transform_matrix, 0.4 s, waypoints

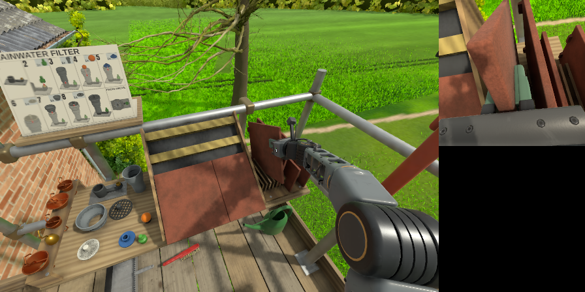R 523 527 254, 28 84 -46, 95 -32 0, 11. Base. Head 52 42. Camera -7 233 736, 46 58 -67, 78 -62 0
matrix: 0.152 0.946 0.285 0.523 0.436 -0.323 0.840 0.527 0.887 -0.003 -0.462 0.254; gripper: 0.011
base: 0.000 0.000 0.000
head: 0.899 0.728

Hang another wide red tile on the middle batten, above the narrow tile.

matrix: 0.174 0.950 0.261 0.536 0.539 -0.314 0.782 0.564 0.824 0.005 -0.566 0.313; gripper: 0.000
